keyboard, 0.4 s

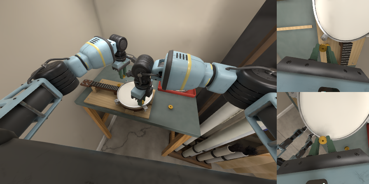R 17 409 294, 0 100 1, 52 -1 85, 24. L -101 410 505, 0 100 -1, -56 -1 -83, 24. Base. Camera 502, 0 75 66, 100 0 0

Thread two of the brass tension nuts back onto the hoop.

R> d14 f2 s10 x9 L> d14 f2 s9 x10
